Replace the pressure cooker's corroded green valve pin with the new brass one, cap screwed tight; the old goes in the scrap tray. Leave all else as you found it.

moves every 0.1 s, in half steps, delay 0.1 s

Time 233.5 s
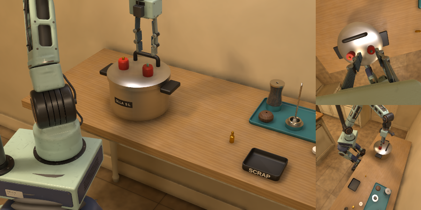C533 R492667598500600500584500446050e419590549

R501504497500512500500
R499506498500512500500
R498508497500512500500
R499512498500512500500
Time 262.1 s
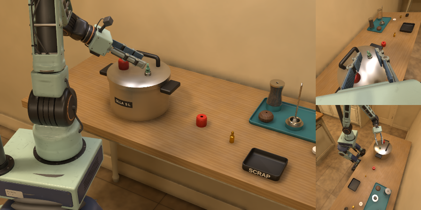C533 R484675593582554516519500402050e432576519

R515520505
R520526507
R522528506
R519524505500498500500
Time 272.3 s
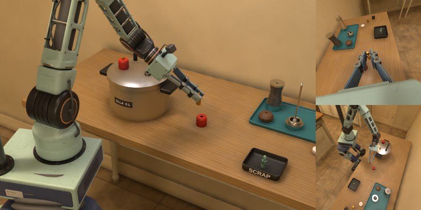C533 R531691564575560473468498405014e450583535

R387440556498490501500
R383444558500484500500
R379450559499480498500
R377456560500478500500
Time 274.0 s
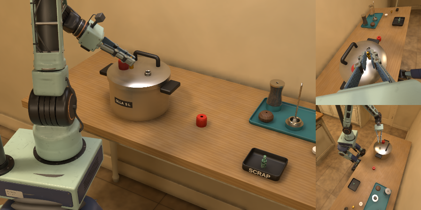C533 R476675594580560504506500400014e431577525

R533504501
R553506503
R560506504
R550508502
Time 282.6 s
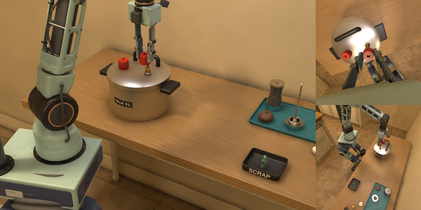C533 R491671592500600500578500437036e452578518

R506544506
R500538500
R499532498
R500522500
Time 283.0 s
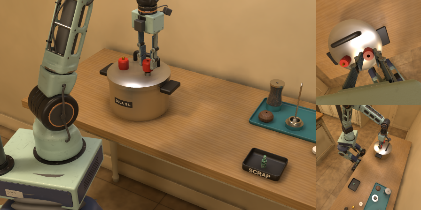C533 R493679595500600500577500437036e456580521

R500516500500508500500
R500508500500546500500
R500504500500588500500
R500504500498610501500
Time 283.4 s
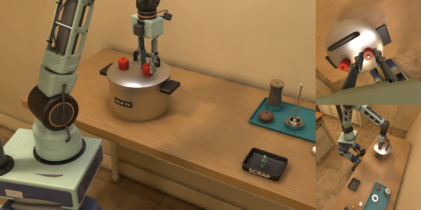C533 R493682595500600500568500427036e456580522

R500504500498614501500
R500504500497614499500
R500504500497616499500
R500504500497614499500
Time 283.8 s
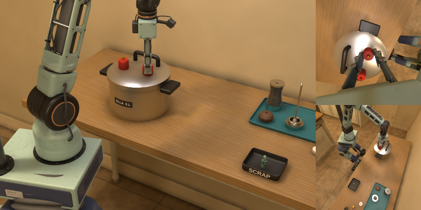C533 R493682594500600501491501400036e454580523

R500504500497614499500
R500504500497616499500
R500504500498614501500
R500504500498616501500
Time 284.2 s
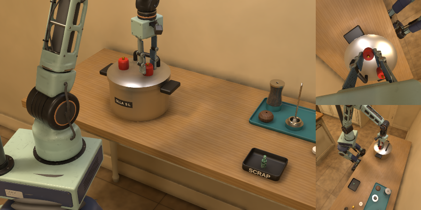C533 R493682594501600501420501440036e451579524

R501504502497614502500
R501504502498616501500
R501504502498616501500
R501504502498618501500
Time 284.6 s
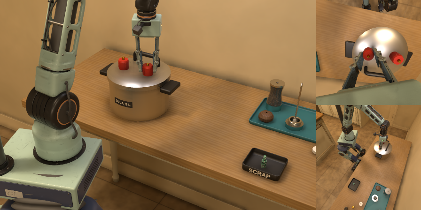C533 R493682594501600500402501519036e449579526

R501504502498616501500
R500504500500616500500
R500504500500614500500
R500504500500614500500
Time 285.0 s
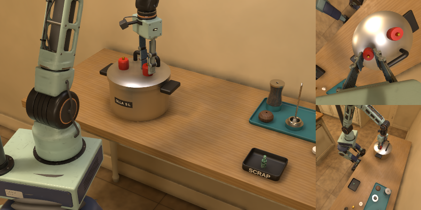C533 R493682594500600500451500587036e447580528

R500504500500616500500
R500504500498614501500
R500504500498614501500
R500504500497614499500
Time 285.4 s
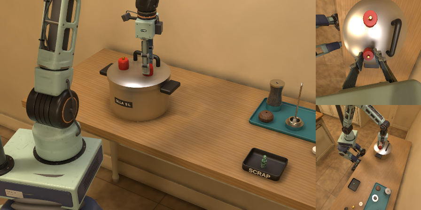C533 R493682595500600500532500595036e445580529

R500504500497614499500
R500504500498618501500
R500504500498616501500
R500504500498614501500
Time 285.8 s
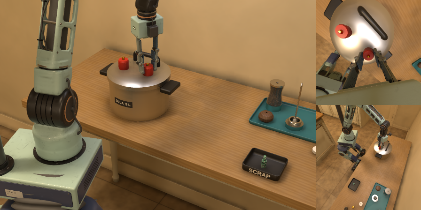C533 R493683595500600501592500539036e443580530

R500504500498608501500e495502508
R500504500498584501500
R500504500498556501500
R500504500498540501500
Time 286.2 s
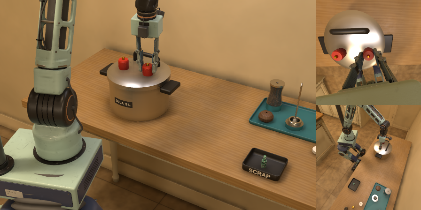C533 R493683595500600501594500466036e441580532

R499504498498536501500
R499506498498536501500e470510527
R499506498498536501500e442520551
R500504500498528501500e445520549
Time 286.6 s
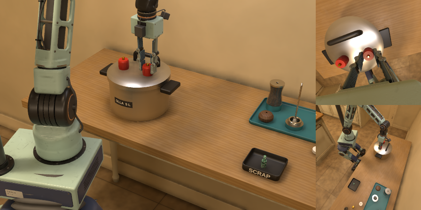C533 R493683595500600501581500442036e438581534

R500502500
hold
hold
R500502500500500500512
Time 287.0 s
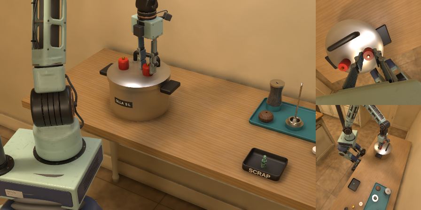C533 R493683595500600500574500432036e431583540

hold
hold
hold
R500500500498476501500
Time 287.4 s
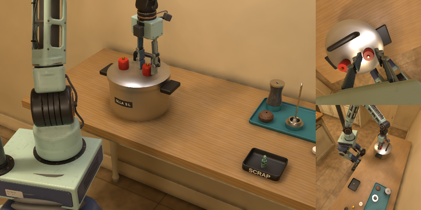C533 R493683595500600500574500432048e431583540

R500500500498430501500
R500500500500398500500
R500500500503388501500
R500500500501388502500
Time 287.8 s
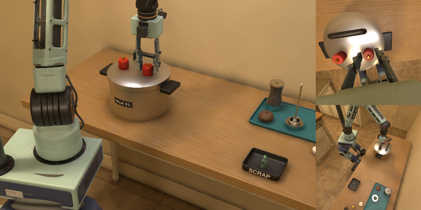C533 R493683595500600500596500471048e434582538

R500500500500388500500
R500500500500386500500
R500500500501386502500
R500498500501388502500
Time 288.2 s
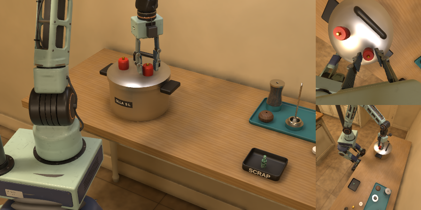C533 R493683595500600500585500552048e438581535

R500498500501388502500
R500500500500386500500
R500502500500386500500
R499500498501386502500
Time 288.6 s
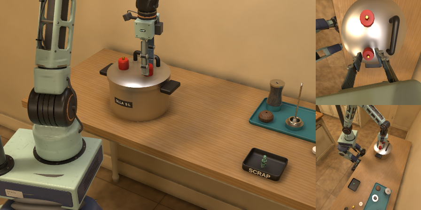C533 R493683595500600500518500598048e441580532

R500498500501386502500
R500500500500388500500
R500500500500386500500
R500500500501388502500
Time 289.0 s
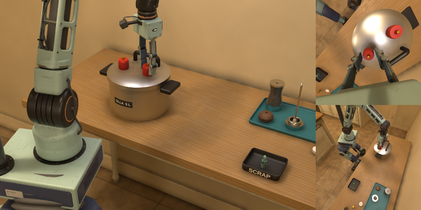C533 R493683595500600500438500579048e443580530

R500500500501390502500
R500500500500388500500
R500500500500386500500
R500500500501388502500
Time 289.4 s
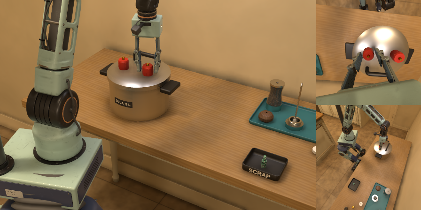C533 R493683594500600500400500506048e446580529

R500500500501388502500
R500500500501386502500
R500500500503386501500
R500500500502386499500
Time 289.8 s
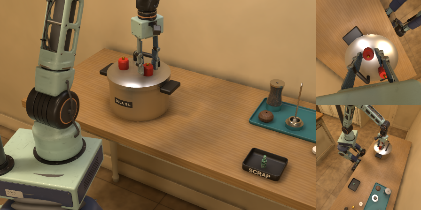C533 R493683594500600500429500429048e448580527

R500498500500388500500
R501500502500386500500
R500500500501388502500e503500498
R499500498501388502500
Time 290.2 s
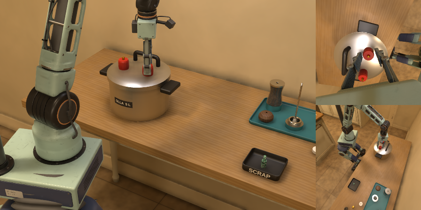C533 R493683595500600500507500400048e450580526

R500500500503386501500
R502500499502412499500
R500500500500456500500
hold
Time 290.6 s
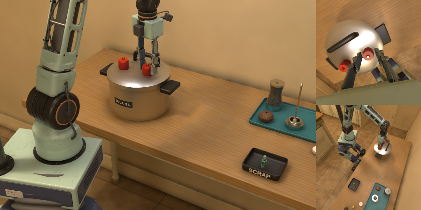C533 R493683594500600500575500433048e451580525

hold
hold
R500500500500502500460
R500500500500500500460
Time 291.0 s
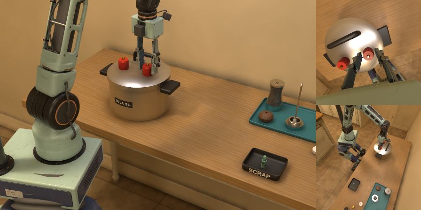C533 R493683595500600500578500437048e451580525

R500500500500500500460
R502500499500500500462
hold
hold
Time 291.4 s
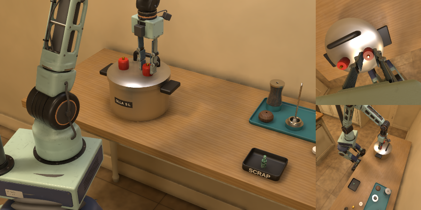C533 R493683595500600500578500437036e451580525

R500500500500526500500
R500500500500570500500
R500500500499602498500
R500500500499612498500
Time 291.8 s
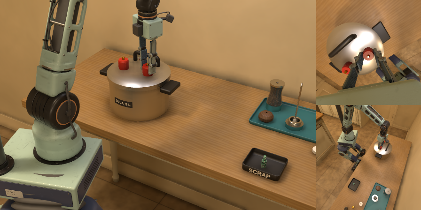C533 R493683595500600500552500415036e451580525

R500500500499614498500
R500500500497614499500
R500500500497614499500
R500500500497612499500
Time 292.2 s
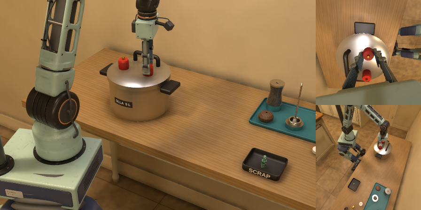C533 R493683594500600501470501404036e449579526

R500500500497612499500
R500500500498614501500
R500500500498614501500
R500500500498614501500
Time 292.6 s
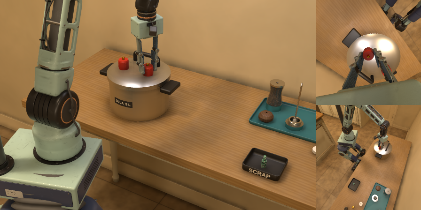C533 R493683594501600501409501458036e446579528

R500500500498614501500
R500500500498614501500
R500500500498616501500
R500500500498616501500
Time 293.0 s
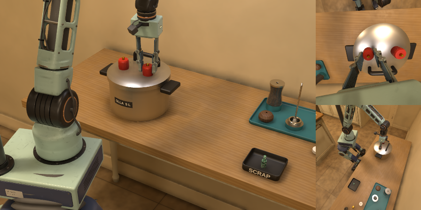C533 R493683594501600500408500540036e444580529

R502500499500614500500
R502500499500612500500
R502500499500614500500
R500500500499616498500
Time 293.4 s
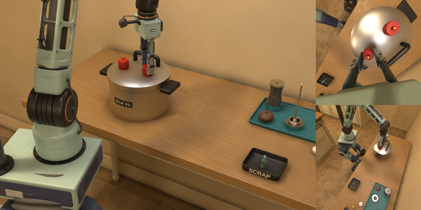C533 R493683595500600500470500595036e443580531

R500500500499614498500
R502500499499616498500
R502500499499612498500
R502500499499614498500
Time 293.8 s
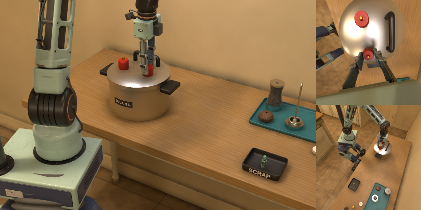C533 R493683595500600500551500586036e440580533

R502500499497614499500e480506517
R502500499497612499500
R502500499499614498500
R502500499500614500500
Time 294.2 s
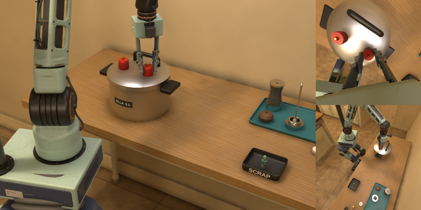C533 R493683595500600500598500519036e436581536

R502500499500614500500
R502500499499612498500
R502500499497590499500e475512524
R502500499500544500500
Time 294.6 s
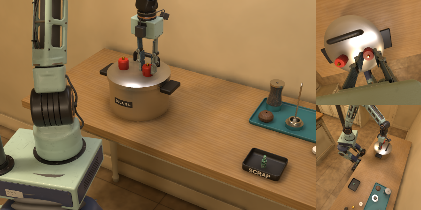C533 R493683595500600500580500440036e432583539

hold
hold
R500500500500500500511
hold
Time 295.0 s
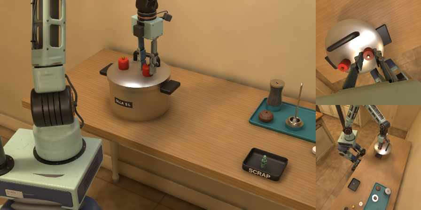C533 R493683595500600500573500432036e431584540

hold
R500500500
R500500500500492500500
R500500500500452500500
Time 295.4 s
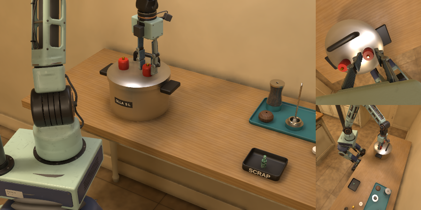C533 R493683594500600500574500432047e431584540

R500500500500410500500
R500500500500392500500
R500500500500388500500
R500500500500388500500
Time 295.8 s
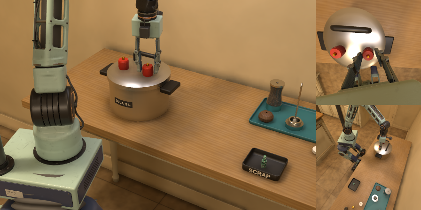C533 R493683594500600500600500491047e434582538

R500500500500388500500
R500500500501386502500
R498500501501388502500
R500500500500386500500
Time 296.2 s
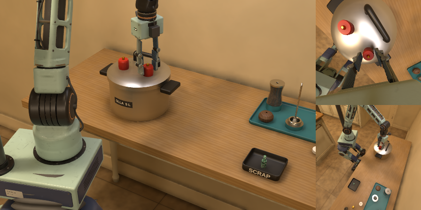C533 R493683594500600500573500569047e438581535

R500500500500386500500
R500500500501386502500
R500500500501390502500
R500500500500386500500
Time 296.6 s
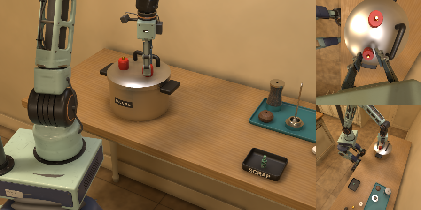C533 R493683595500600500497500600047e441580532

R500500500500386500500
R501500502500386500500
R501500502501388502500
R500500500501386502500
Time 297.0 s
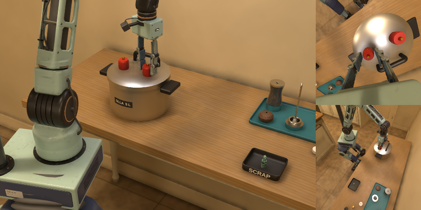C533 R493683595500600500423500564047e443580531

R500500500500388500500
R500500500500386500500
R500500500501386502500
R500500500501386502500
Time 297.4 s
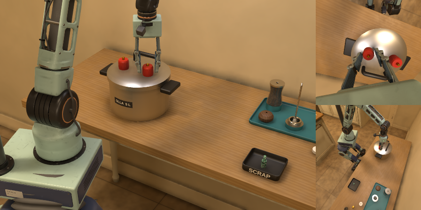C533 R493683595500600500401500484047e446580529

R500500500500388500500
R500500500500388500500
R500500500501386502500
R500500500501386502500
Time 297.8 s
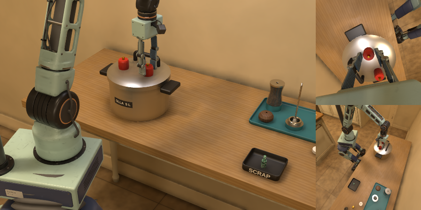C533 R493683595500600500445500416047e448580528

R500500500503386501500e502500496
R500500500503386501500
R498500501500384500500
R500500500500386500500
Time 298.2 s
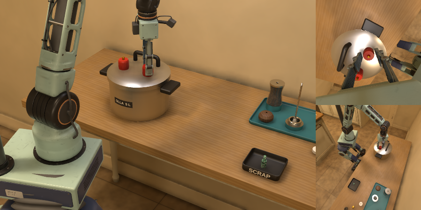C533 R493683595500600500527500404047e449580527

R500500500501396502500
R502500499501432502500
hold
hold
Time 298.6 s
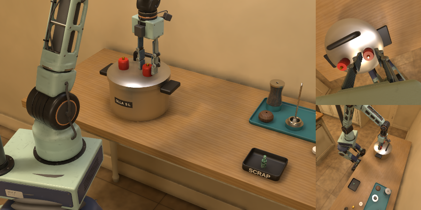C533 R493683595500600500578500437047e451580526

hold
R500500500502500499460
R500500500502500499460
R500500500500500500460
R500500500500500500462
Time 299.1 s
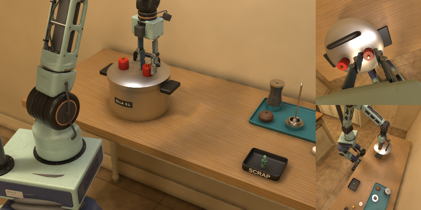C533 R493683595500600500578500437038e451580525

hold
hold
R500500500500508500500
R500500500499548498500
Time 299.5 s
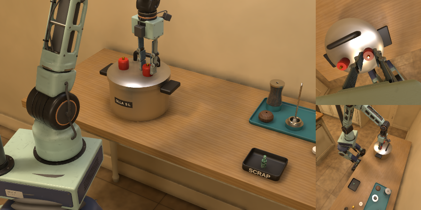C533 R493683595500600500578500437036e451580525

R498500501497590499500
R498500501497612499500
R498500501497612499500
R498500501497612499500
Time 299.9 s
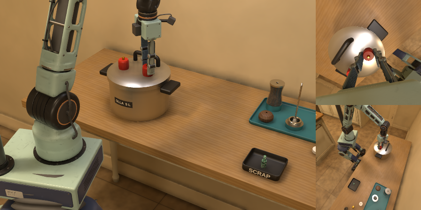C533 R493683595500600500532500405036e450580526

R498500501497616499500
R498500501497614499500
R499500503497612499500
R499500503498616501500
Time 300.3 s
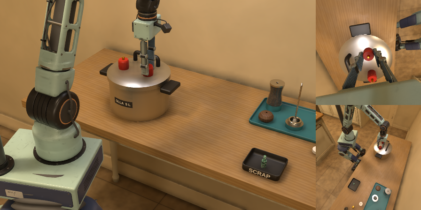C533 R493683594500600501451501413036e448580527

R499500503498614501500
R499500503498614501500
R499500503498614501500
R499500503498616501500
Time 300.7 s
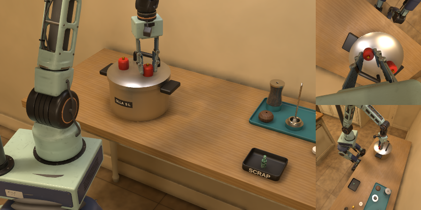C533 R493683594501600500402501479036e445580529

R499500503500614500500
R501500502500614500500
R501500502500614500500
R501500502500614500500
